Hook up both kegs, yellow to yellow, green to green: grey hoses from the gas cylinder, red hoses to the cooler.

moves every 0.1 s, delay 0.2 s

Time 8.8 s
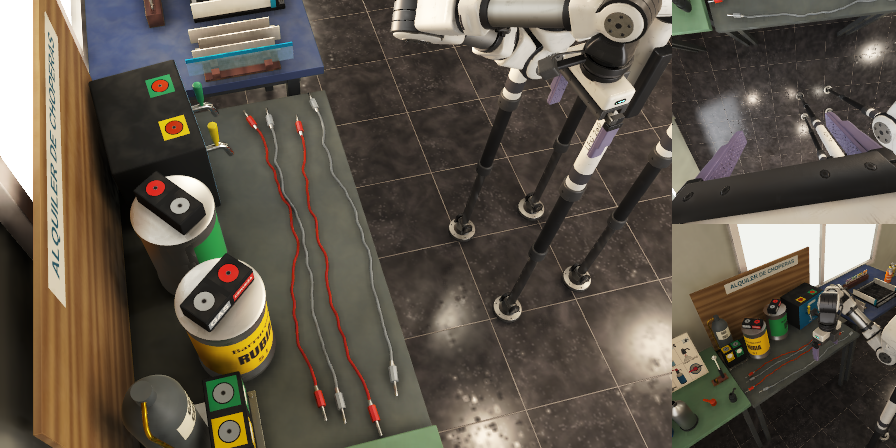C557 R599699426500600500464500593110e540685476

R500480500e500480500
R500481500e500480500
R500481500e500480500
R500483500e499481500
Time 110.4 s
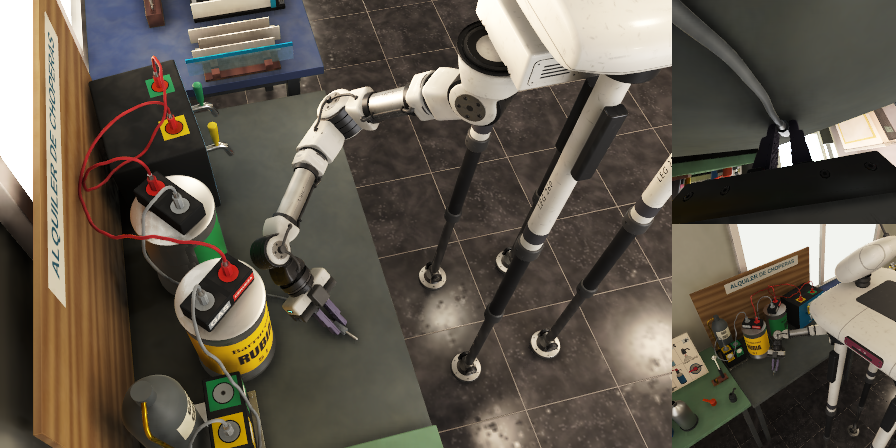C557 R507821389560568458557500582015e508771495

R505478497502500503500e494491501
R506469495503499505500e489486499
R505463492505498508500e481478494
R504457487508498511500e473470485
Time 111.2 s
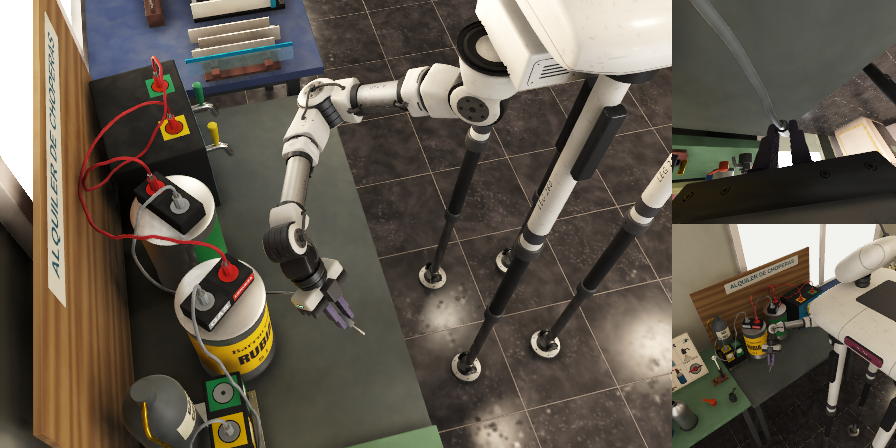C557 R510799383547583469554500584015e496757490

R491459472512495521500
R486461469512495522500
R482464467511495522500
R478467465510494522500
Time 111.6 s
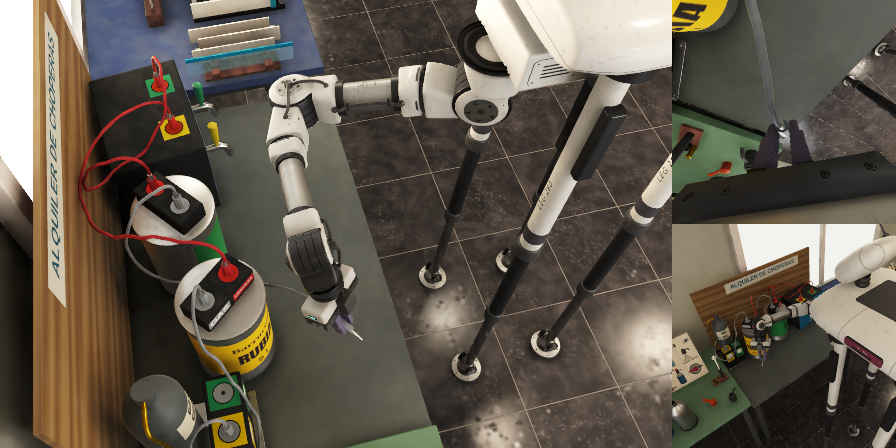C557 R508780373522597488549500587015e483733468

R472470464509493521500
R468473463509493521500
R464477464508493521500
R460480465507493522500
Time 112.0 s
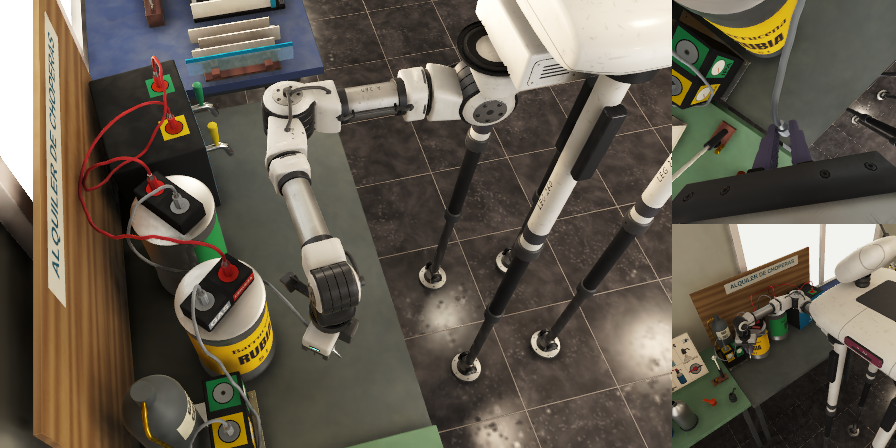C557 R498766358491599505541500591015e484712442

R454485470507493522500
R448491478507494522500
R445500488506495520500
R446510498504495517500e501506494
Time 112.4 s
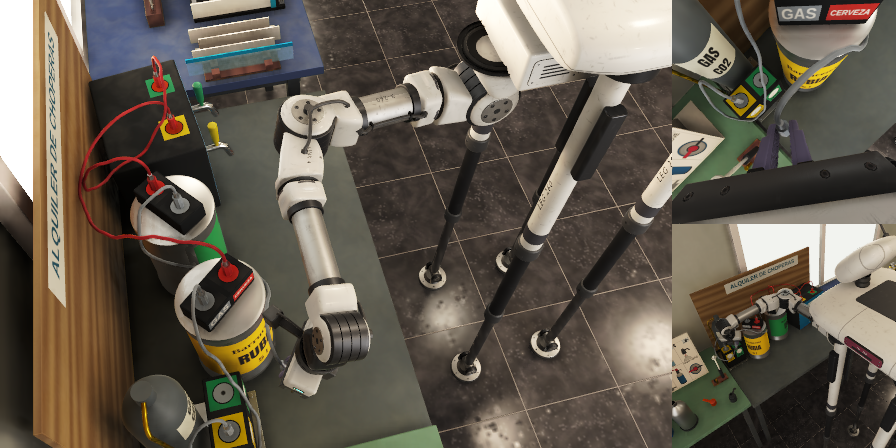C557 R481757343460590514531499595015e492700424

R454520504503496513500
R465528507502498509500
R477528507501499505500
R487524506501499502500
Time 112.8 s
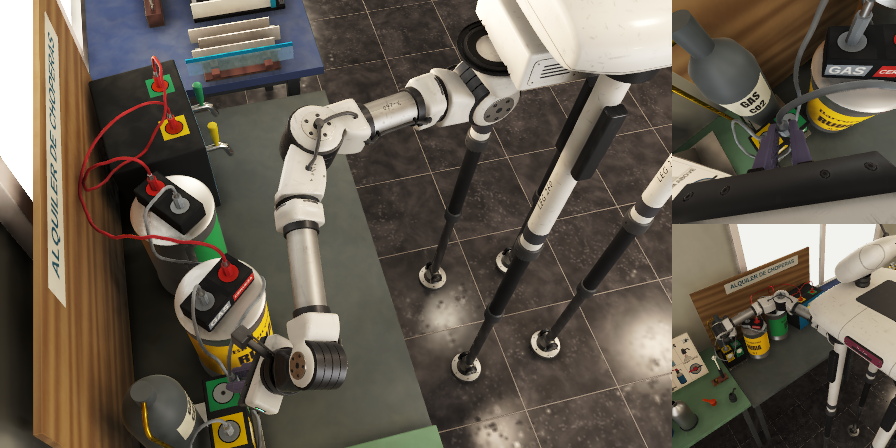C557 R460760340438576517525500597015e494701419

R494516504
hold
R500502500500500500500
hold
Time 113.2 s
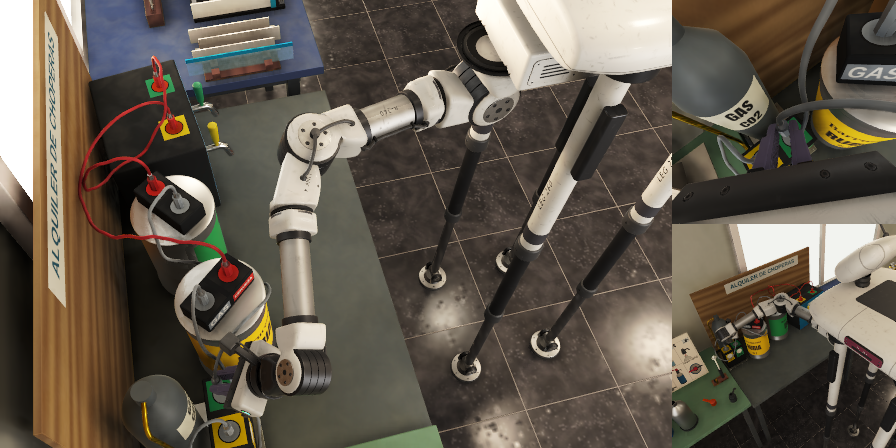C557 R453770342434573517524500597015e493706420

hold
R500505502
R501509503
R500509502500500499500
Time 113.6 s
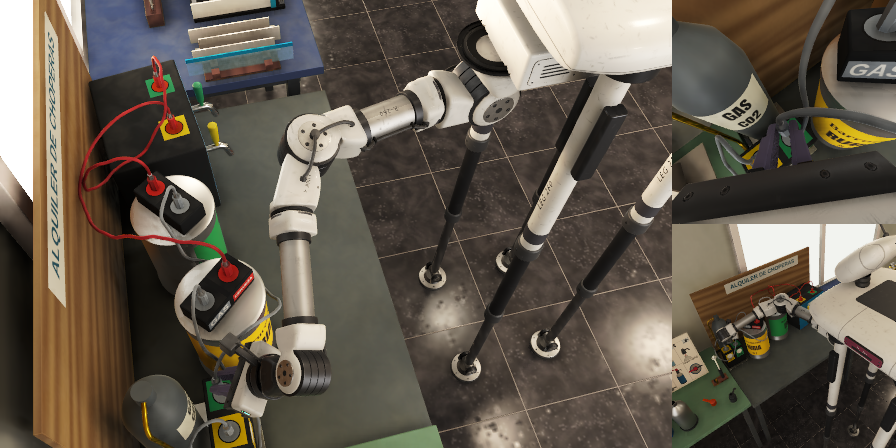C557 R453770342434573517524500597015e493706420

R500508501
R500507501
R500507501
R500507500
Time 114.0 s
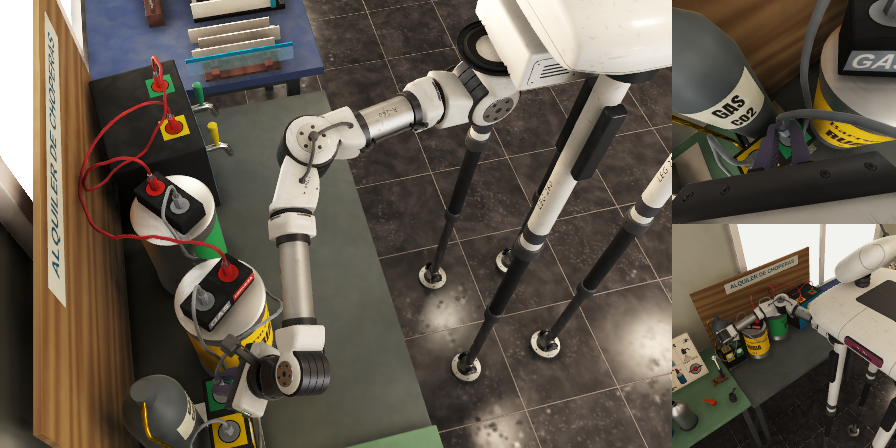C557 R453774343434573517524500597015e492708420

R500507500
hold
hold
R500500500
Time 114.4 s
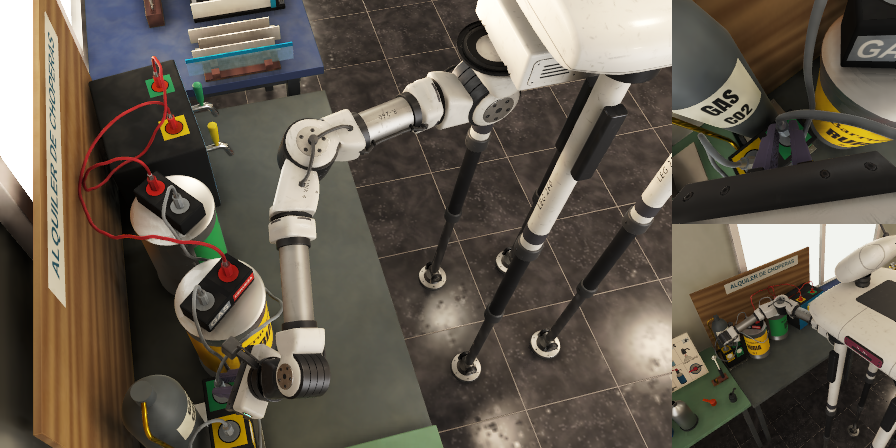C557 R453777343434573517524499597015e492709420

hold
R500501500
R500507500
R500513500
R500518500500500499500
R500521500500500497500
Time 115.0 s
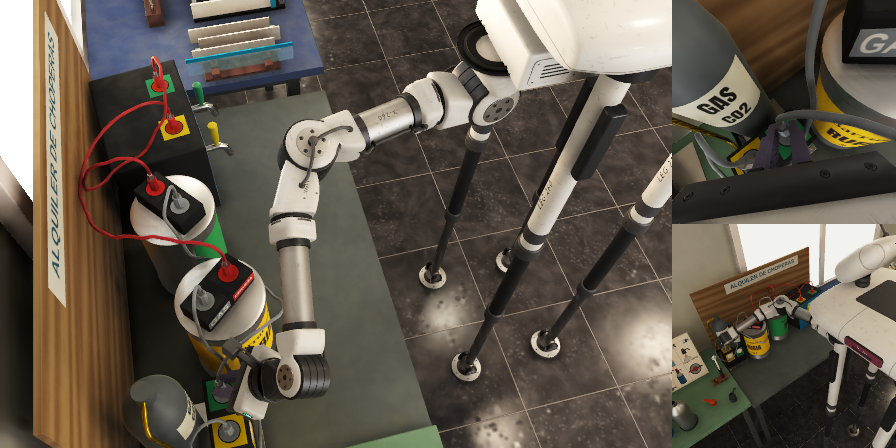C557 R453778343434573517524500597015e492710420

R500523500499500496500
R500524500499500496500
R500519500
R500517500
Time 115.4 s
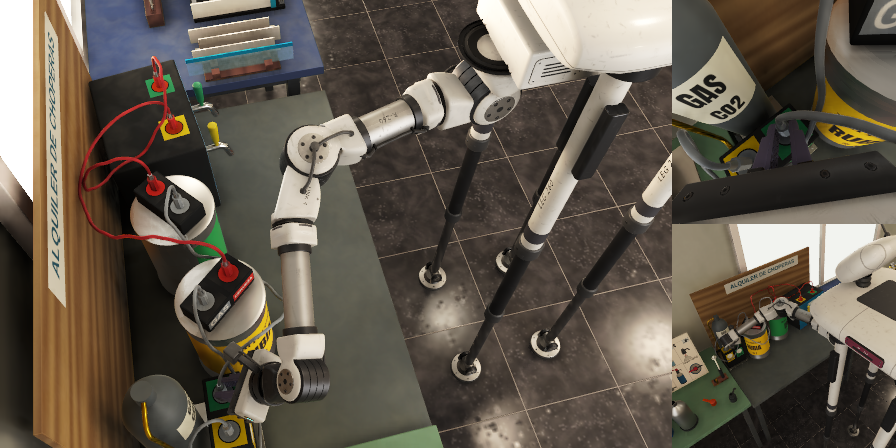C557 R453783343435574517525500597016e493713419

R500507500500499498500
R500498501501499499500
R500496501501500500500
hold
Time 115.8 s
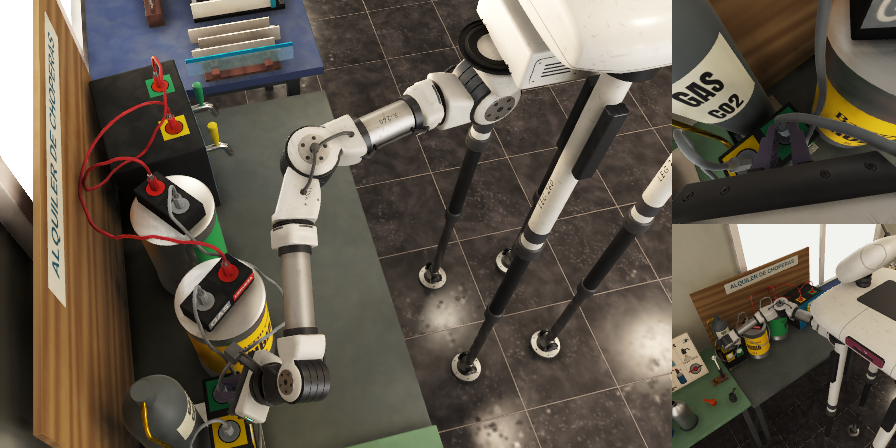C557 R453783343434573516525500597015e493713419

hold
hold
hold
hold
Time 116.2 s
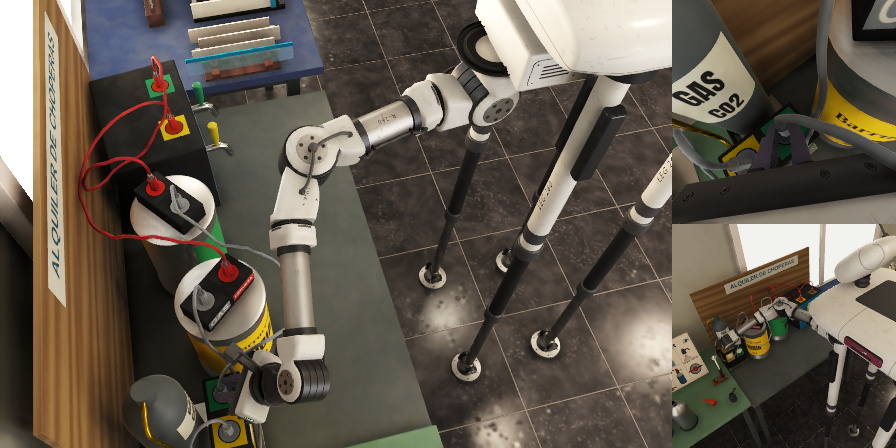C557 R453783343434574517524500597015e493712419

hold
hold
hold
hold
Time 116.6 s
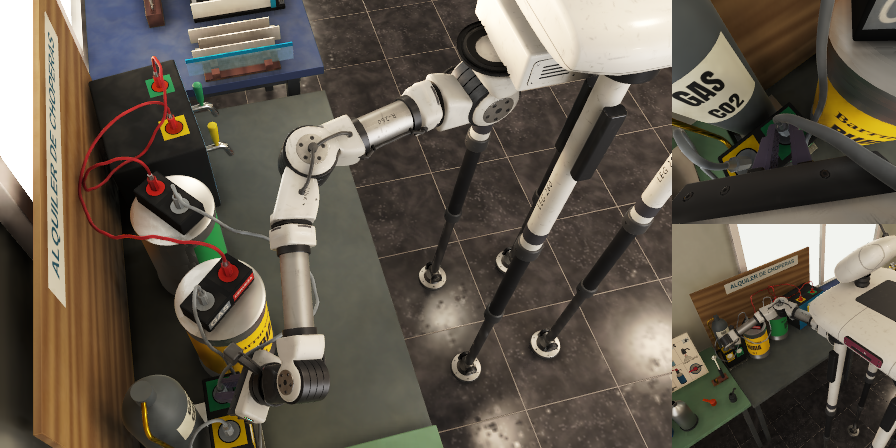C557 R453783343435574517524500597015e493712419

hold
R500496501500500501518
hold
hold
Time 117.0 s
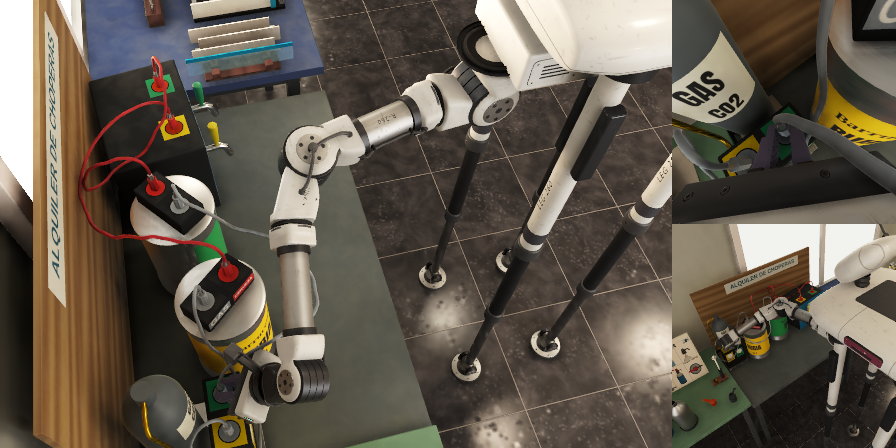C557 R453783343435574517524500597015e493712419

R501498500
hold
hold
R505499500
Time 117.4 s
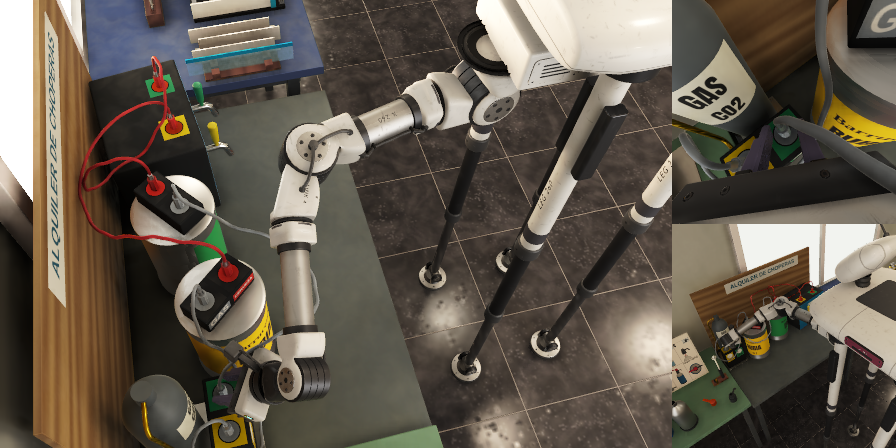C557 R453782344434573516524500597033e493712420

R514495498
R526491497500499499500
R538488498500498499500e501493499
R546485500500497498500e500493501
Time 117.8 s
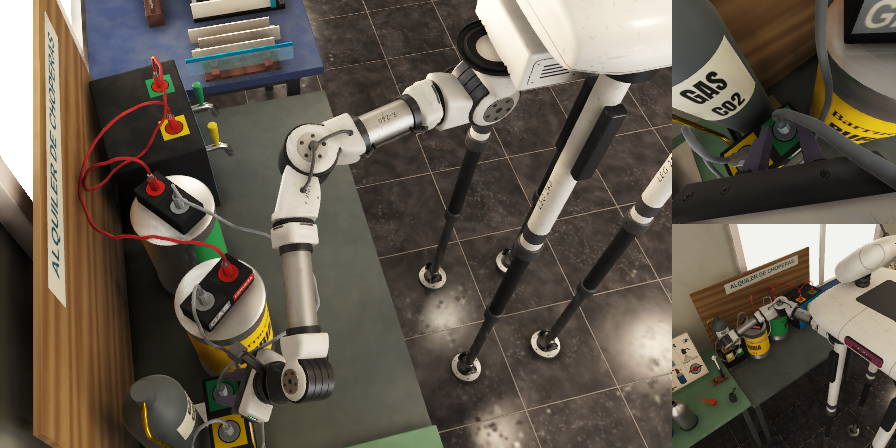C557 R456781343434573517524500597033e493711419

R550486502500497498500
R551487504500496498500
R553490505500496498500
R553490506500496498500e507481493
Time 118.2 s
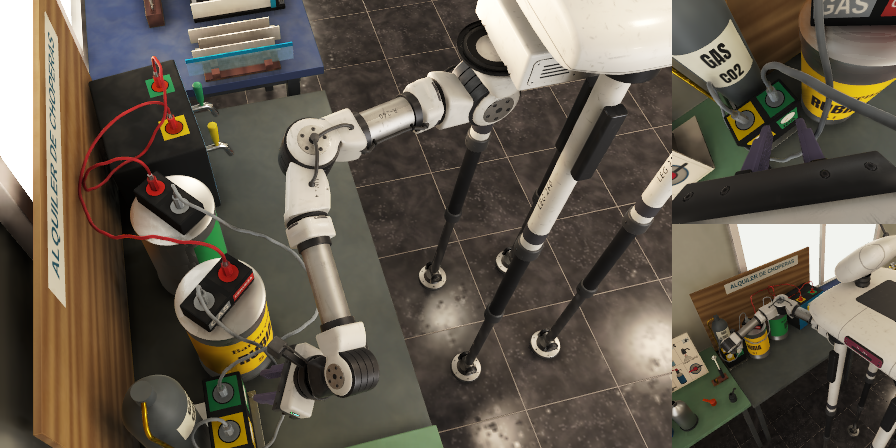C557 R475775343435575514520500598033e493707419

R552492506500495497500e508478493
R549493507500495497500e511476491
R544494507500496497500e511479491
R535495506500497498500e508489492
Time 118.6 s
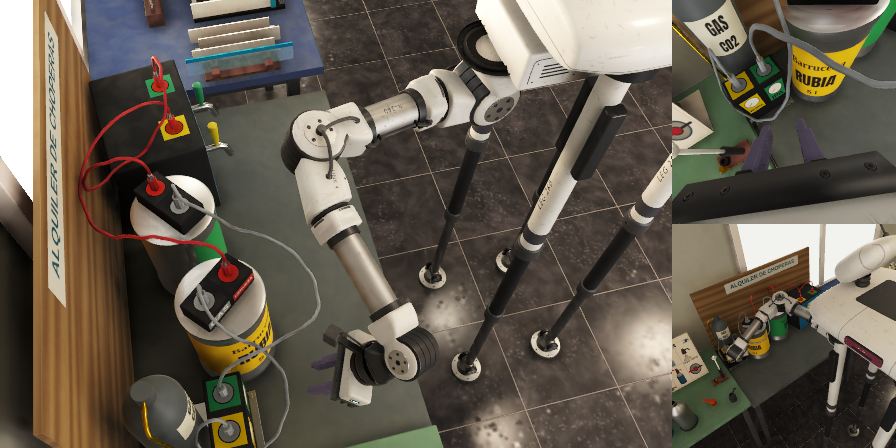C557 R497770345436577508513500599033e495700417

R527497504500498498500
R517499502
R508500501
R502500500
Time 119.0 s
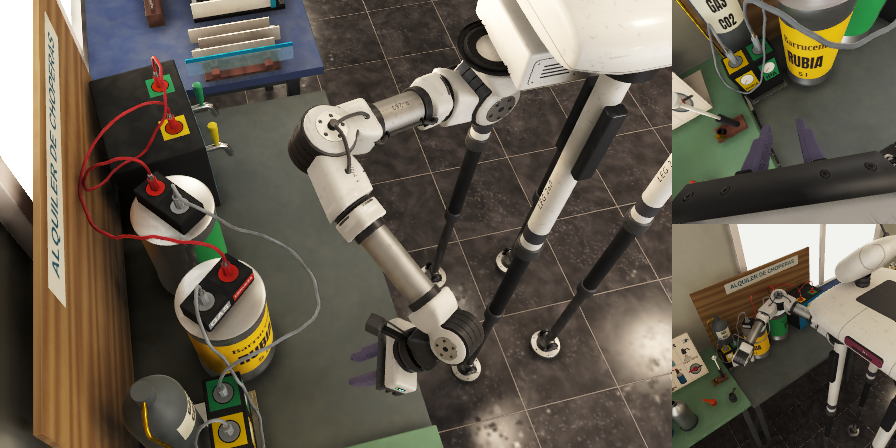C557 R513768348438578505508500600033e499695414

hold
hold
R500500500500499500500
hold
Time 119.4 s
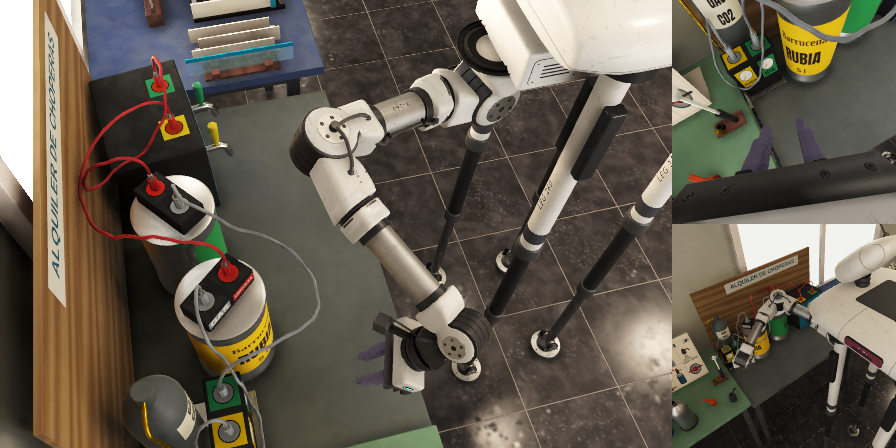C557 R515768348439579505508500600033e499695413

hold
hold
hold
hold
